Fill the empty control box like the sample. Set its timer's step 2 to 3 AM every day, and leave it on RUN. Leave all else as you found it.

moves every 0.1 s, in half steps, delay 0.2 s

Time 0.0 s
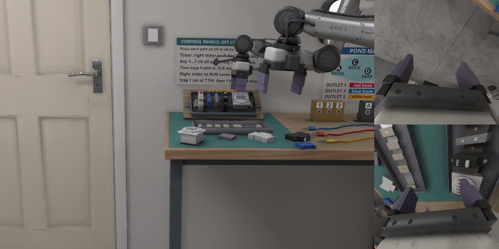C514 R553566654492599491492509599094e637534650 L561545514491600504595507531094e640505480

hold
B501500502
B505500508
B511500516
B517500524
B523499531
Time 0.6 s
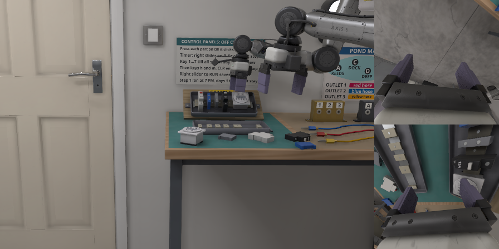C514 R550566651492599490489509599094e633534648 L561546511491600504594507533094e641505479

B528498539
B533498546
B539496553
B544494558
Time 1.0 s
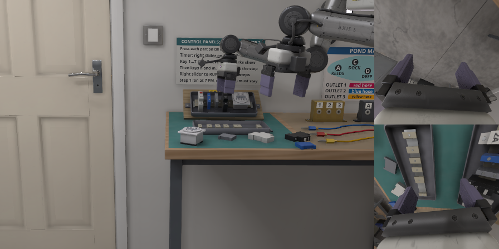C514 R533566635493599490478509597094e617534642 L561546498491600503590507544094e644505475

B549491563
B553487568
B557484573
B560480576
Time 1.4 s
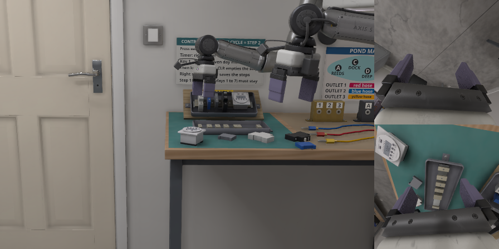C514 R512566612495599489463509592094e597534634 L561545481490600502582507558094e646505472

B562475580
B562470582
B561466582
B560462582
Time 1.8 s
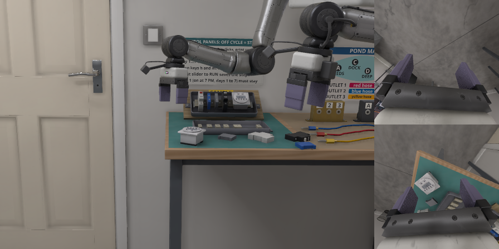C514 R483566573498599488440509579094e556534615 L565545460490600499563507577094e650505474

B557458583
B553455582
B548454580
B544453577
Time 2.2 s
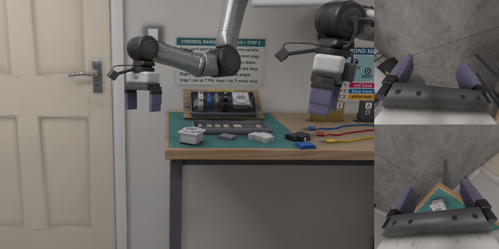C514 R463566539501599488422509562094e524534598 L571545450491600497542507590094e650505485

B539453574
B533454570
B528457566
B523460560
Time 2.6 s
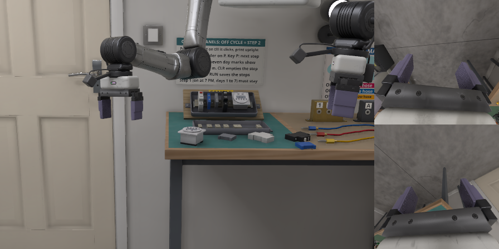C514 R454566511504599488410509543094e499534582 L579545449492600495521507598094e648505501

B518463554
B515468548
B512473541
B508477535
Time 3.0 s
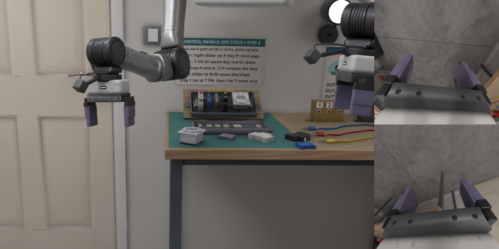C514 R452566494506599489404509527094e485534571 L585546453493600494504507600094e645505516

B505482527
B504487519
B503493511
hold
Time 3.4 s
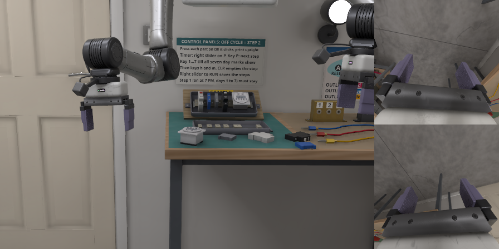C514 R453566486507599490402509518094e479534566 L589545457493600493495507600094e643505524

hold
hold
hold
L500502506497506499474
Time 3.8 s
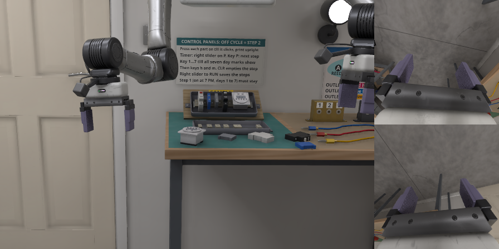C514 R453566485507599490402509518094e479534565 L590545457493600493495507600094e643505525

L501506515497516497500
L503510527494530496500
L504514535491542493500
L505518545488552491500
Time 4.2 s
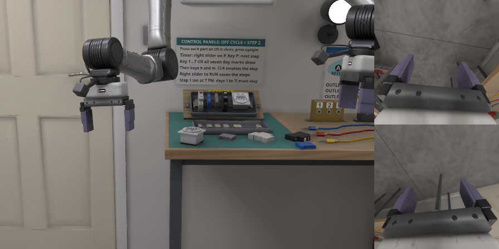C514 R453566485507599490402509518094e479534565 L590546460494599491507509599083e645504527

L505520551488558489500
L504520554487562488500
L504520554488562485500
L504520554488562485500
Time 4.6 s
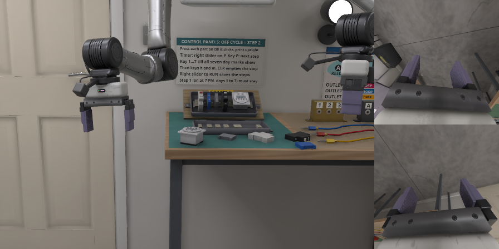C514 R453566485507599490402509518094e479534565 L591551471497599483548516586068e653501533

L504520554488560485500
L504520554490560482500
L504518554489560481500
L504518554489560481500e524476513
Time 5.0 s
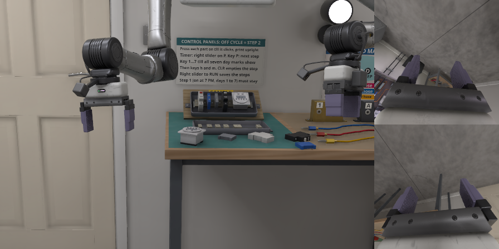C514 R453566485507599490402509518094e478534565 L592555483500597475583514553068e659497538

L506520553491560480500
L505520551490558478500
L504520554491560475500
L505520556491558475500
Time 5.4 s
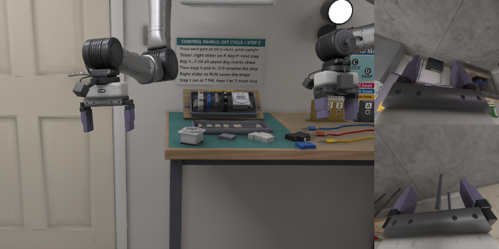C514 R453566485507599490402509518094e479534565 L593559494502594467599502510068e664493542

L504520554491558474500
L504520554492558471500
L504520554492556471500
L504520554494556470500
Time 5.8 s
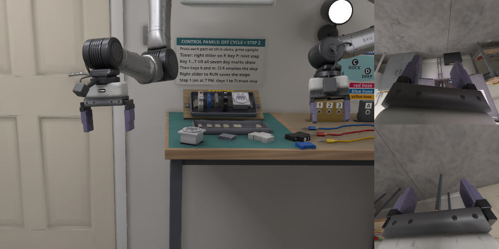C514 R453566485507599490402509518094e479534565 L594563506504591459592481466068e666492545

L504518554493556468500
L504518554493554468500
L504520554494554466500
L504520554494554466500e494512506
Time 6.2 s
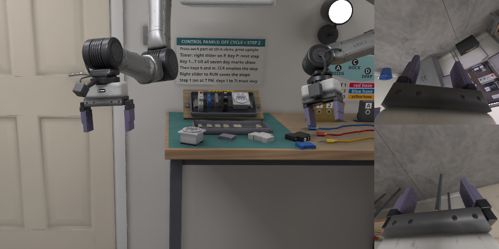C514 R453566485507599490402509518094e479534565 L595568518506588452564460434068e666494548

L504520554494554464500e494512506
L506520553496552463500
L504520554495550461500
L505520556495550461500
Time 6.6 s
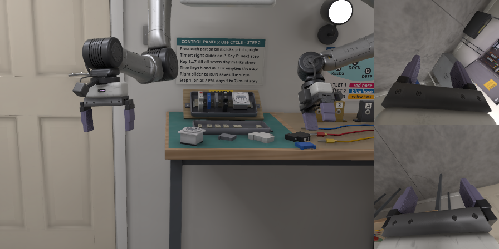C514 R453566485507599490402509518094e479533565 L596572530509583445520445419068e665497550

L505520556497550461500
L504518554496550459500
L504518554496548457500
L504520554498548456500e479530507
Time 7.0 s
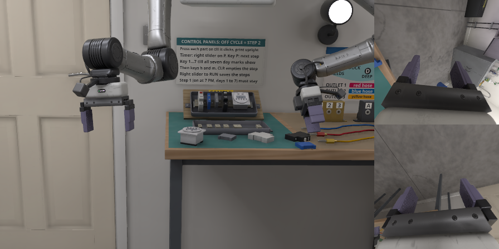C514 R453566485507599490402509518094e478534565 L597576541511578439472443423068e662502553

L503520552498546456500e479530505
L503518552497546455500
L503518556499544454500
L505520556500544451500
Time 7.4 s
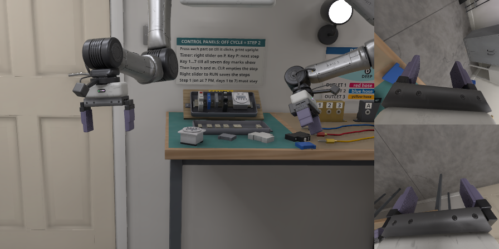C514 R453566485507599490402509518094e479534565 L598580553513572432430458442068e658508556

L506520553498542452500
L504518547498538458500
L501516540500532464500
L501514527499522473500e488514521
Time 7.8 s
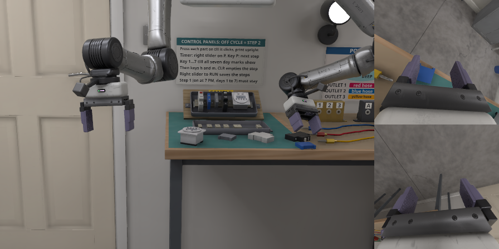C514 R453566485507599490402509518094e479534565 L599584565515566427406486469068e653515559

L502510518500514483500e497508522
L501506510e500504513
L501504502
hold
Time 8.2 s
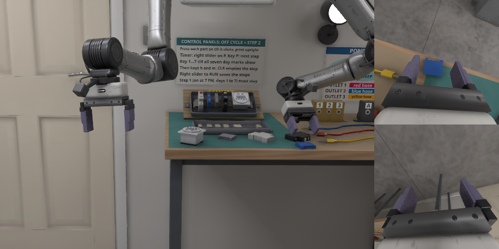C514 R453566485507599490402509518094e479534565 L599587569515564425402500481068e651517563

L500502500500500500500
hold
hold
L500504500
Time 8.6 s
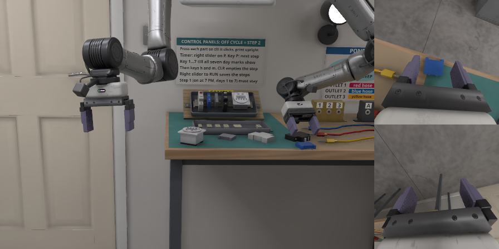C514 R453566485507599490402509518094e479534565 L599587569515564425402500481068e651517563

L502512499
L502522499
L502528499
L500528500
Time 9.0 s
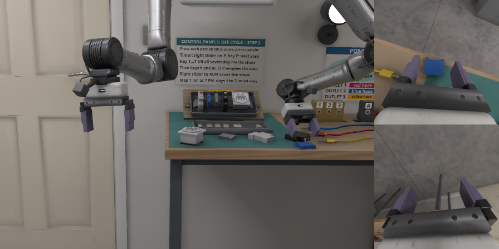C514 R453566485507599490402509518094e479534565 L599590569515564425402500481068e650518564

L500526500500498500500
L500518500
L500510500
hold
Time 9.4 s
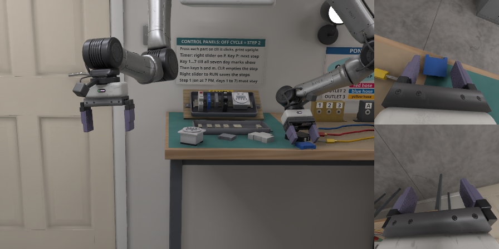C514 R453566485507599490402509518094e479534565 L599595569516564425402500480068e648520565

hold
L500500500500500500460
L500500500500500500460
L500500500500500500460
hold
L500500500500500500460
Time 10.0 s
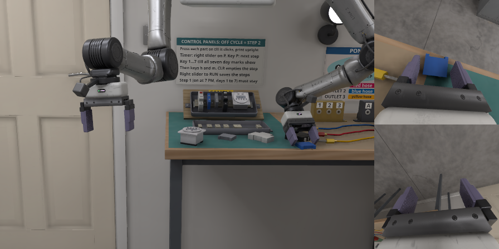C514 R453566485507599490402509518094e479534565 L599595569516564425402500480065e648520565

L500500500500500500460
L500500500500500500490
L500500500500500500490
L500500500500500500490
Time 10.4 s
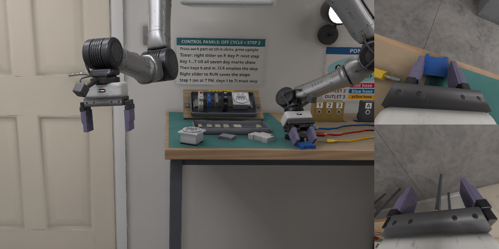C514 R453566485507599490402509518094e479534565 L599595569516564425402500480051e648520565

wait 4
L500492500
L497482503501500502500
L490470508503498509500
L478464516504496518500
L462460526508490529500
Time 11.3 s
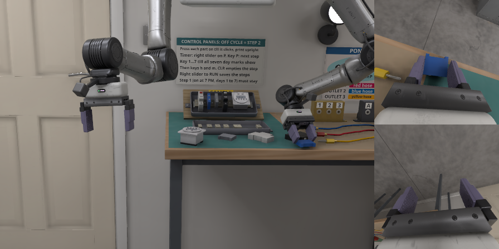C514 R453566485507599490402509518094e479534565 L598592570514565426402497479051e649519565

L445460538514486540500e503496508
L433464545517482549500e497502510
L426472549519480555500e493508515
L424478554524478555500e490512520
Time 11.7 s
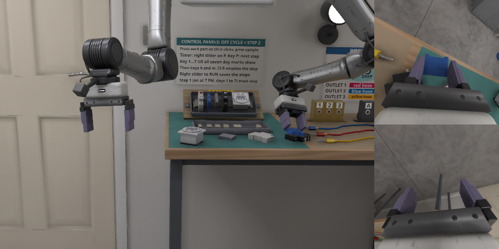C514 R453566485507599490402509518094e479533565 L587583577501574433409473468051e650518566

L424482554527476554500e488512521
L423486552531474553500e486514520
L422488555534474550500e482516521
L424492554535474547500e480516522
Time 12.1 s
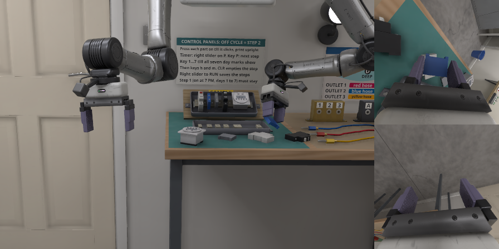C514 R453566485507599490402509518094e479534565 L571579589480583448434449445051e647521571

L424494554539474546500e478518521
L424498554542474542500e476518521
L424502556545472539500e471518521
L424506556547474537500
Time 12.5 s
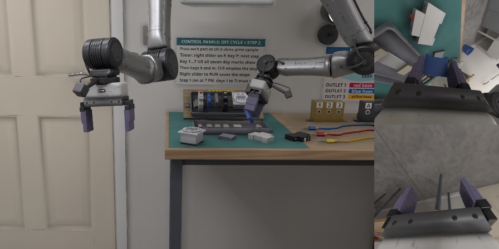C514 R453566485507599490402509518094e479534565 L554578601460585467465452419051e642525576

L425510553547474532500
L429516552548476528500
L436522548545478527500
L451526536536484519500e472516510
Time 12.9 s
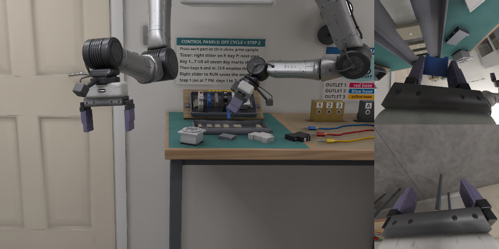C514 R453566485507599490402509518094e479534565 L538580613444582487492479403051e635529582

L467526526525490512500e476512504
L482524515515494507500
L494518506
L498512501
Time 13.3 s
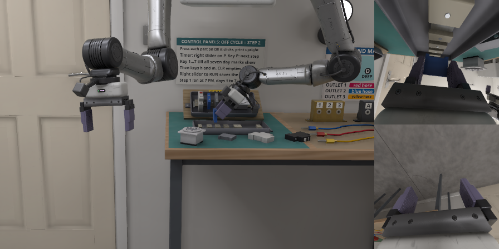C514 R453566485507599490402509518094e479534565 L530585619436577498503499400051e630532584

L500506500500500500500
hold
hold
hold
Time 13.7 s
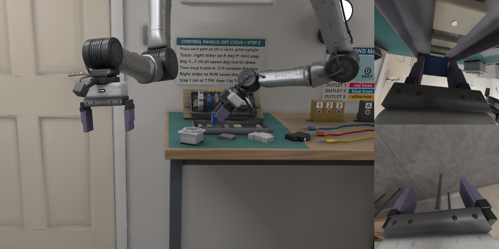C514 R453566485507599490402509518094e479534565 L529587620436577498503500400051e630532584

hold
L499502498
L499506496
L499512496
L499514498
L500514500
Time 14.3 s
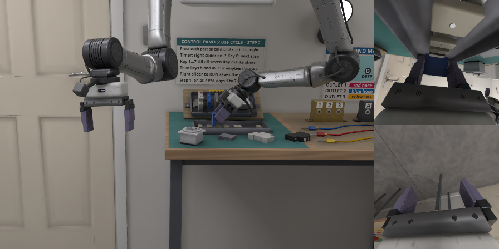C514 R453566485507599490402509518094e479534565 L529588619436577498503500400051e629532584

L500516500
L500518500
L500514500499500498500
L501512497
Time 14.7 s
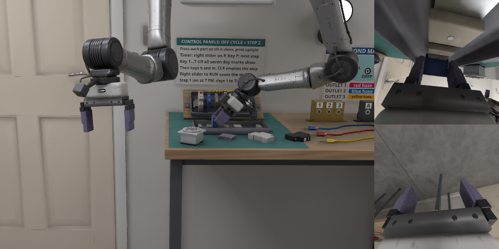C514 R453566485507599490402509518094e479534565 L529592619436577498503500400051e629532584

L505516496501500496500
L507518495500500494500
L508522493499500492500
L510524492
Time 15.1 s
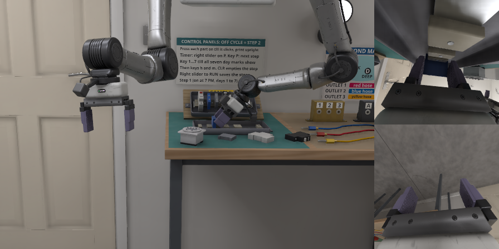C514 R453566485507599490402509518094e479533565 L529592619436577498503500400051e629532584

hold
L510526492
hold
L508522493
L508518493
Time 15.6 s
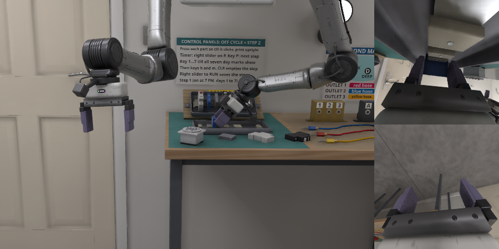C514 R453566486507599490402509518094e478533565 L529592619436577498503500400051e629532585

L505510496501500496500
L501504497
L499500498499500498500
L500496500
hold
L500496500500500500500
hold
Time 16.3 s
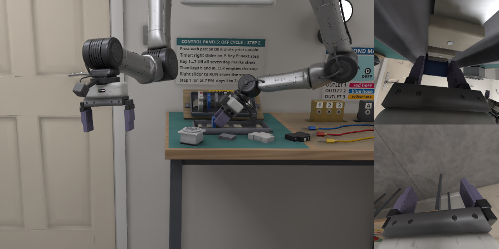C514 R453566485507599490402509518094e479534565 L529592619436577498503500400051e629532585

hold
L500500500
hold
hold
hold
L500500500500500500511
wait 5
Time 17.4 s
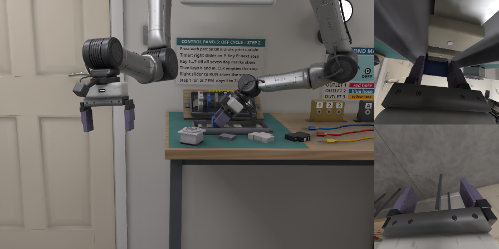C514 R453566485507599490402509518094e479534565 L529592619436577498503500400057e629532585

hold
L500492500
L500480500500500500505
L501466497497502499500
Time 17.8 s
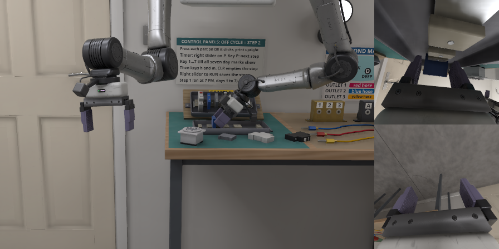C514 R453566485507599490402509518094e479534565 L529591619436577498503500400062e629532585

L501456496493506498500
L500454489483514495500
L500456483472522493500
L502464476463530490500e489508470
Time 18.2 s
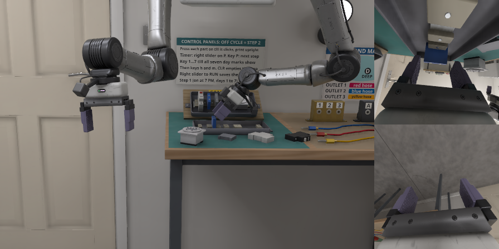C514 R453566485507599490402509518094e479534565 L530584618437577497500496400067e630531584

L503474472456538488500
L501484468452542485500
L504490469454542482500
L504492469455542480500
